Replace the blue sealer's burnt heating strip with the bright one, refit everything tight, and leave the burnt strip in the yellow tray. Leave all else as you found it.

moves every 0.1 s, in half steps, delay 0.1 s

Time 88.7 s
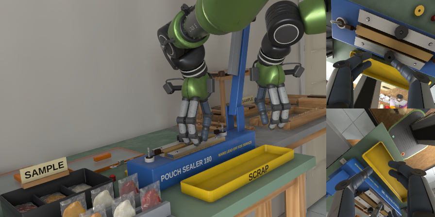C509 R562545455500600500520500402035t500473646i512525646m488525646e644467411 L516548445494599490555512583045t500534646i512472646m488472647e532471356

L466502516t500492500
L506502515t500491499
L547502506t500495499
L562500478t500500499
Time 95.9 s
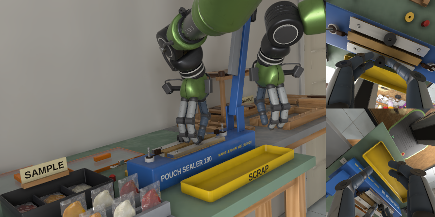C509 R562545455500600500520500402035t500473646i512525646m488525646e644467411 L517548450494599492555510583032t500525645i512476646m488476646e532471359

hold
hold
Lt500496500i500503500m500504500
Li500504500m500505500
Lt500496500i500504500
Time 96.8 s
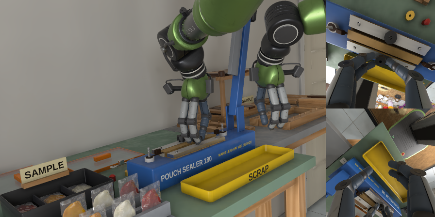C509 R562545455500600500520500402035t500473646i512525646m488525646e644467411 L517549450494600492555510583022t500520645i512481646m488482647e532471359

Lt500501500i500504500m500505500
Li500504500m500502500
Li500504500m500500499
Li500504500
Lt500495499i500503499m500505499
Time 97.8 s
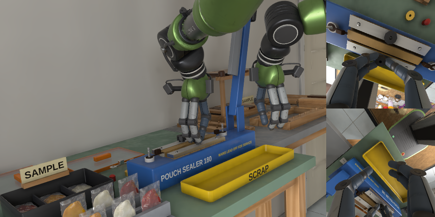C509 R562545455500600500520500402035t500473646i512525646m488525646e644467411 L517549450494600492555510583014t500518644i512487646m488487646e532471359

L500494498t500486495i500512496
L500490498t500485494i500513495m500514494
L500486498t500482493i500514495m500515494
L502482500t500480491i500515493m500516493
L502488498
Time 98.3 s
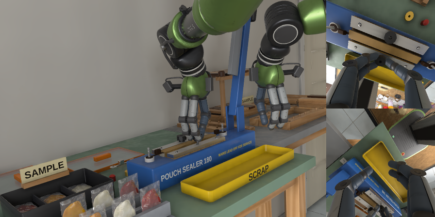C509 R562545455500600500520500402035t500473646i512525646m488525646e644467411 L517547450495600492555510583013t500518645i512487646m488488646e532471358

Lt500481492
hold
hold
hold
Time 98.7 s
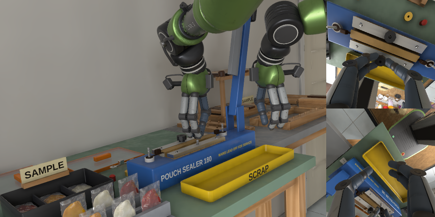C509 R562545455500600500520500402035t500473646i512525646m488525646e644467411 L517546450494600492555510583013t500517644i512487646m488488646e532471358

hold
L490484501500498500500
L475470507500494500500
L438472520500486500500
L403486532500478500500
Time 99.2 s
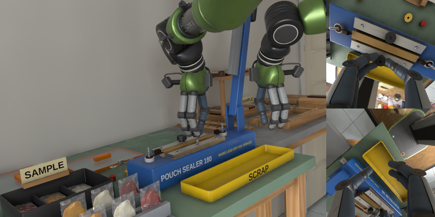C509 R562545455500600500520500402035t500473646i512525646m488525646e644467411 L516544450495600492554510584013t500517644i512487646m488488646e532471358

L374502542500472500500
L361512547500468500500
L366534545500470500500
L384558538500474500500
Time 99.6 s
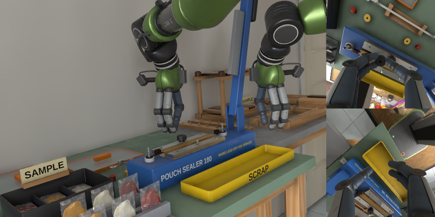C509 R562545455500600500520500402035t500473646i512525646m488525646e644467411 L499543456496600491543510590013t500517644i512487646m488488646e527469367

L422588524500482502500
L457606511i500515494m500517492
L484604502
L496586499
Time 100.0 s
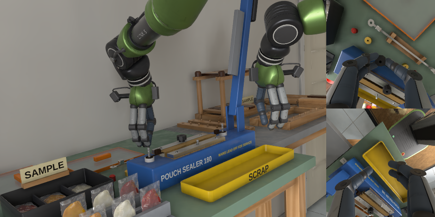C509 R562545455500600500520500402035t500473646i512525646m488525646e644467411 L484554461497599490532510594013t500517644i512487646m488488646e518464379

L500562498
L502540498
L502524498
hold
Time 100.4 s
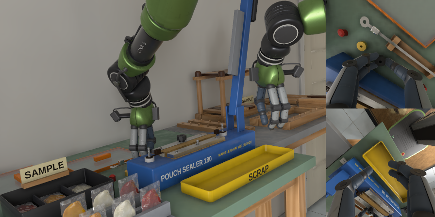C509 R562545455500600500520500402035t500473646i512525646m488525646e644467411 L484565461497599490532510594013t500517644i512487646m488488646e514460386

hold
hold
hold
Lt500486495i500511496m500513495
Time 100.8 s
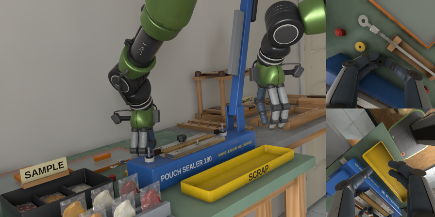C509 R562545455500600500520500402035t500473646i512525646m488525646e644467411 L484566461497600491532510594013t500517644i512487646m488488646e514460387

Lt500495499i500504499m500505499
Lt500501500i500499500m500499500
Lt500502500i500498500m500498500
Lt500504500i500497500m500497500
Lt500505500i500496499m500497499
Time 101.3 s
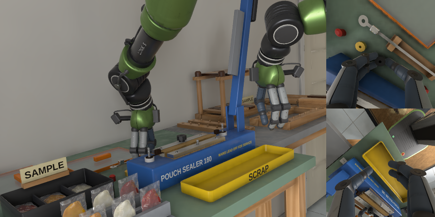C509 R562545455500600500520500402035t500473646i512525646m488525646e644467411 L484566461497600491532510594016t500518644i512485647m488485647e514460387

Lt500510501i500490500m500490500
Lt500513502i500489500m500488500
Lt500514502i500493500m500492500
Lt500513502i500498500m500497500
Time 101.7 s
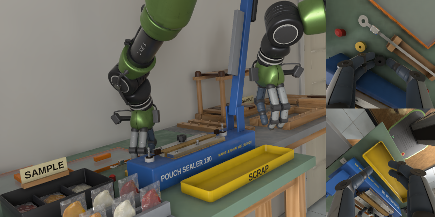C509 R562545455500600500520500402035t500473646i512525646m488525646e644467411 L484566461497600491532510594028t500522644i512477646m488477646e514460387

L500502500t500511502
L500482500t500510502m500501500
L500456500
L502418500t500502501
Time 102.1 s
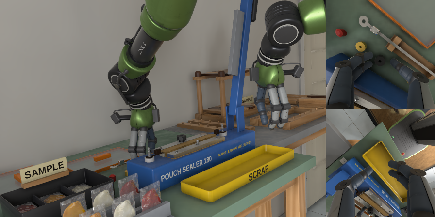C509 R562545455500600500520500402035t500473646i512525646m488525646e644467411 L484565461497600491532509594041t500532645i512475646m488474646e514460386

L506388497500504500500t500493500
L520380496500520500500t500491499
L537392493500542500500t500492499
L560428493500568500500
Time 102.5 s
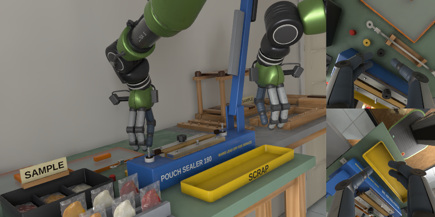C509 R562545455500600500520500402035t500473646i512525646m488525646e644467411 L484551461496600491534509594039t500531646i512475646m488475646e519465377

L574462493500588500500
L584486494500600498500
L586498496498604498500
L586506496500602498500
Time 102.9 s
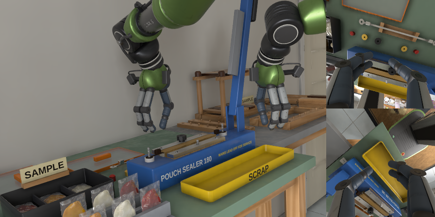C509 R562545455500600500520500402035t500473646i512525646m488525646e644467411 L494542460493600493568510573035t500527645i512475646m488475646e522466374

L580518494500594498500
L558538495500568498500
L536552496500540498500
L516548496
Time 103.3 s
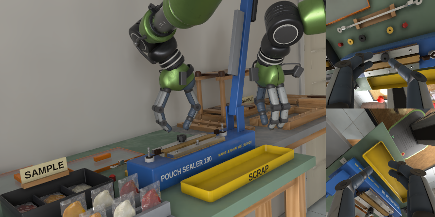C509 R562545455500600500520500402035t500473646i512525646m488525646e644467411 L506544460490600497595510530035t500527645i512475646m488475646e524466377

hold
hold
hold
L498506498
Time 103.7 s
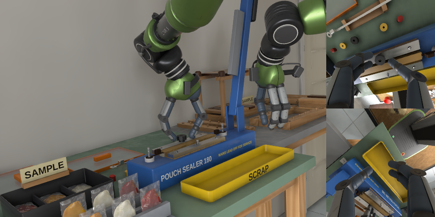C509 R562545455500600500520500402035t500473646i512525646m488525646e644467411 L508549459491600498597509523034t500526645i512475646m488475646e523465379

hold
Lt500497501i500504500m500504500
Li500505500
Lt500496500m500505500
Lt500495500i500505500m500505500
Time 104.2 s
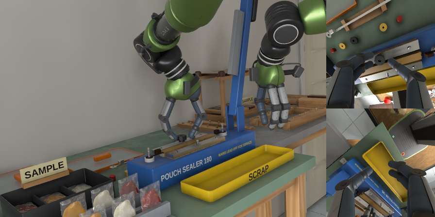C509 R562545455500600500520500402035t500473646i512525646m488525646e644467411 L509549460492600498597508523030t500524645i512477646m488477646e523465380

Lt500495500i500505500m500504500
Lt500496500m500504500
Lt500496500i500505500m500505500
Lt500495500i500505500
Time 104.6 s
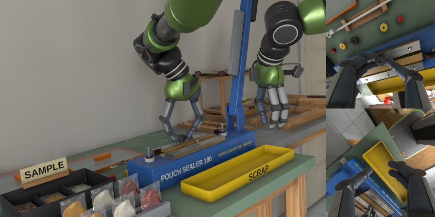C509 R562545455500600500520500402035t500473646i512525646m488525646e644467411 L508549460491600498597509523020t500519645i512483646m488482646e523465380

Lt500501500i500505500m500505500
Lt500493497i500505498m500505498
Lt500478490i500517493m500516493
Lt500465479i500526486m500526486
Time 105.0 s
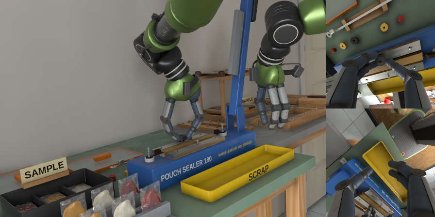C509 R562545455500600500520500402035t500473646i512525646m488525646e644467411 L508549459491600498597509523016t500518645i512486647m488486646e523465379

L500502500500492500500t500463476i500529484m500528485
L498500500500454502500i500530483
L498500500500408502500t500465478i500530484
L496500500500370500500m500528485
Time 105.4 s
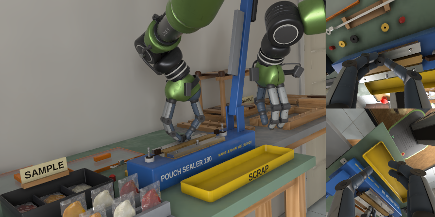C509 R562545455500600500520500402035t500473646i512525646m488525646e644467411 L508550460491600497594510533012t500515644i512487646m488487645e524465379

L496500500502360500500
L498500500502392498500
L498500498504434500500
hold
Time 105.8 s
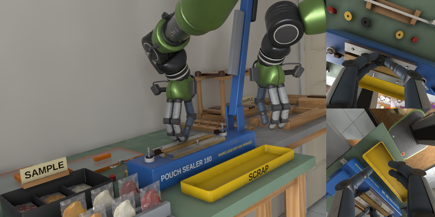C509 R562545455500600500520500402035t500473646i512525646m488525646e644467411 L508550460495599491554510583012t500515644i512487646m488487645e527468372

hold
L500500498500496500500
hold
hold
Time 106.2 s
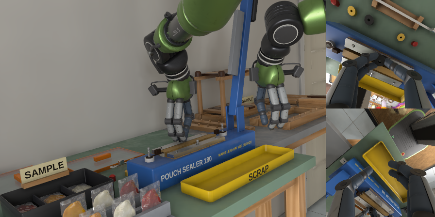C509 R562545455500600500520500402035t500473646i512525646m488525646e644467411 L508550460495600492548509587012t500515644i512487646m488487645e527468370

Lt500473486i500523489m500522490
Lt500490496i500508497m500508497
Lt500501500i500499500m500499500
Lt500502500i500498500m500498500
Lt500502500i500497500m500497500
Lt500503500i500496500m500496500
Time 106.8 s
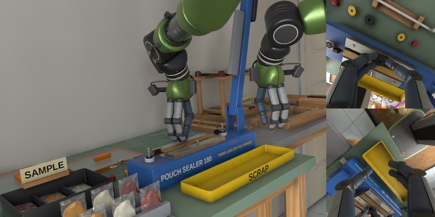C509 R562545455500600500520500402035t500473646i512525646m488525646e644467411 L508550460496600492547510588017t500518644i512484646m488485646e527468370

Lt500511500i500487500m500487500
Lt500513501m500487500
Lt500508501i500491500m500491500
Lt500505501i500497500
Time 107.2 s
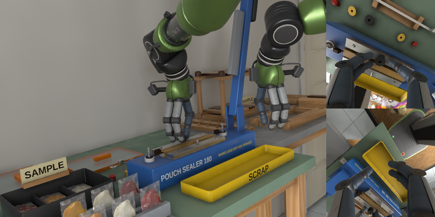C509 R562545455500600500520500402035t500473646i512525646m488525646e644467411 L508549460496600492547509588037t500528645i512474646m488474646e527468370

hold
Lt500503501
L502502498
L507500493500502500500
L514496486498506502500
L519496475498508502500t500502501
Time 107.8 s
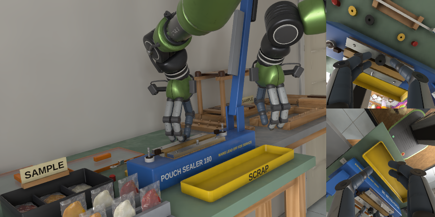C509 R562545455500600500520500402035t500473646i512525646m488525646e644467411 L508549460496600492547509588041t500530645i512472646m488472646e527468370

L520496469496510502500
L512498462496512502500t500498500
L501500462496512502500
L487500473
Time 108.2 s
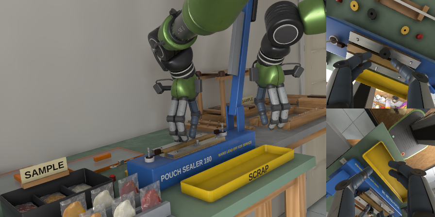C509 R562545455500600500520500402035t500473646i512525646m488525646e644467411 L511548455494599490552511584042t500531646i512472646m488472646e529469366

L476502489
L473502511
L473502527
L465502528
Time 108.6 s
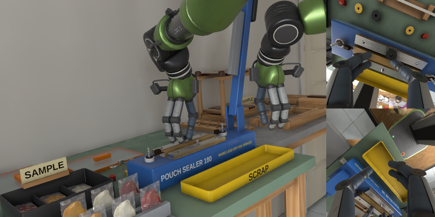C509 R562545455500600500520500402035t500473646i512525646m488525646e644467411 L508548453494599490555512583042t500531646i512472646m488472646e529469365

L453502524t500497499
L454502518t500495499
L466502516t500493498
L508502513t500492498
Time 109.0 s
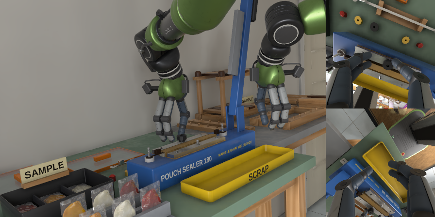C509 R562545455500600500520500402035t500473646i512525646m488525646e644467411 L502548458493599490555512583044t500533646i512472646m488472646e526468370

L547500506t500495499
L562500478t500500501
L554502451
L524502451t500502501
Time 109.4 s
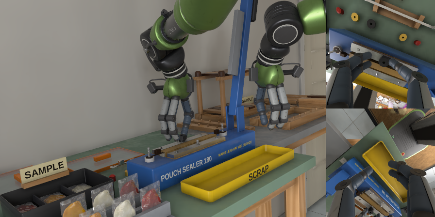C509 R562545455500600500520500402035t500473646i512525646m488525646e644467411 L507548458493599490554512583039t500528645i512472646m488472646e527468371

L496502470
L478500503
L473502525
L465502528
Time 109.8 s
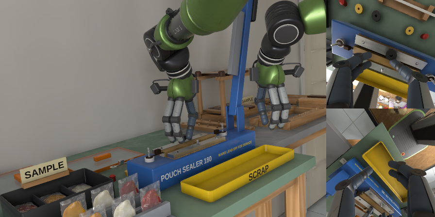C509 R562545455500600500520500402035t500473646i512525646m488525646e644467411 L508548453493599490555512583041t500530646i512472646m488472646e529469365

L453502524
L454502518t500495499
L466502516t500493498
L508502515t500492498
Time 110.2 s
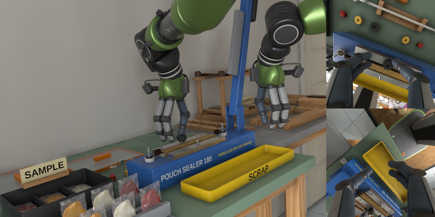C509 R562545455500600500520500402035t500473646i512525646m488525646e644467411 L503548457493599490555512583045t500534646i512472646m488472646e526468370

L545500509
L562500478t500500501
L554500449
L524502449t500502501
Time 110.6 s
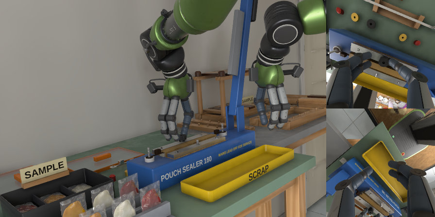C509 R562545455500600500520500402035t500473646i512525646m488525646e644467411 L507548458493599490554512583039t500528645i512472646m488472646e527468371

L496502468
L478502503
L473502525
L465502530
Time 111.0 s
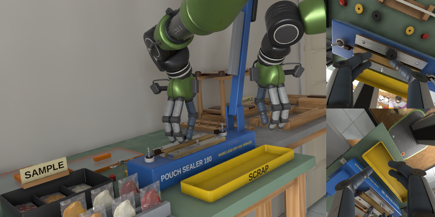C509 R562545455500600500520500402035t500473646i512525646m488525646e644467411 L508548453493599490555512583041t500530646i512472646m488472646e529470365

L453500526
L452502518t500495499
L466502516t500493499
L508502513t500492498
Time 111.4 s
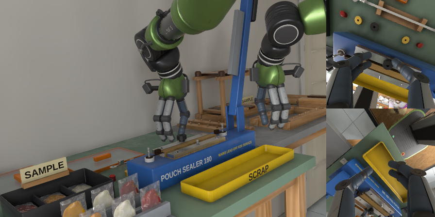C509 R562545455500600500520500402035t500473646i512525646m488525646e644467411 L502548458493599490555512583044t500533646i512472646m488472646e526468370

L547502508t500495499
L562502478t500499500
L554502449t500502501
L522500449
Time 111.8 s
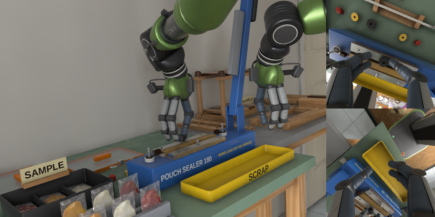C509 R562545455500600500520500402035t500473646i512525646m488525646e644467411 L507548458493599490554512583039t500528645i512472646m488472646e527468371

L496500470
L478500505
L473502525
L465502528
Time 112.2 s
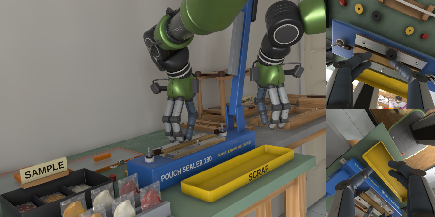C509 R562545455500600500520500402035t500473646i512525646m488525646e644467411 L508548453493599490555512583041t500530646i512472646m488472646e529469365

L453502524
L454504518t500495499
L466502516t500493498
L508502515t500492498
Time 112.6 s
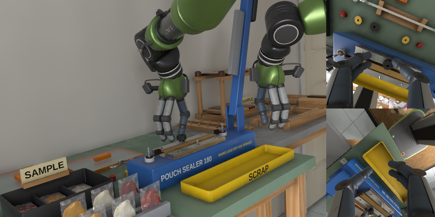C509 R562545455500600500520500402035t500473646i512525646m488525646e644467411 L502548458493599490555512583044t500533646i512472646m488472646e526468370

L545500509
L562500478t500500501
L554502449
L534502447t500502501
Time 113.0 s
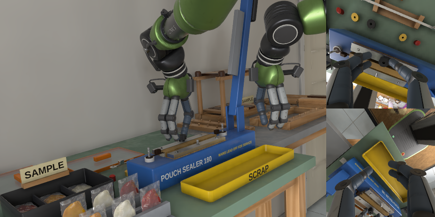C509 R562545455500600500520500402035t500473646i512525646m488525646e644467411 L507548458493599490554512583039t500528645i512472646m488472646e527468371

L515502462
hold
hold
hold
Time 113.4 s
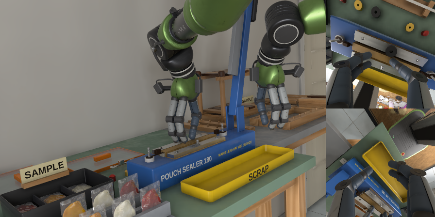C509 R562545455500600500520500402035t500473646i512525646m488525646e644467411 L510548452493599490554512583040t500529646i512472646m488472646e530470364

hold
L492500501
L480500504
L474500519
